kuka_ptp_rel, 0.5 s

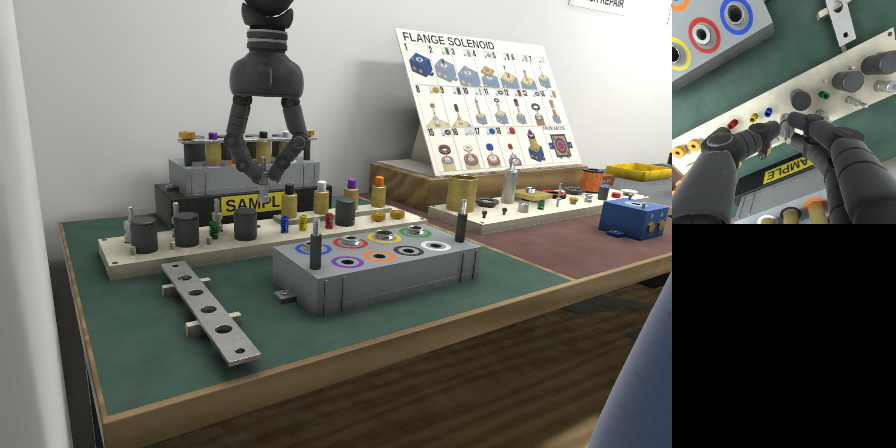R joints 117 11 -114 95 -69 24 114, 763 78 131, 1 1 -100, 50 87 1, 7, tips 0 -15 176, 15 13 178, -15 15 178. Torso joints 604. Base. Camera 55 386 268, 81 -51 -28, -52 -85 4

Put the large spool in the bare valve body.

PTP_REL {A1 1.67, A2 3.72, A3 5.82, A4 18.51, A5 0.76, A6 -4.43, A7 15.60}
GRIP(0.0)
SET_thumb({thumb_x 0.0, thumb_y 0.2, thumb_z -1.0})
SET_index({index_x 0.0, index_y -1.2, index_z -0.3})
SET_middle({middle_x 0.0, middle_y -1.0, middle_z -0.3})
SET_torso({t1 -1.2})
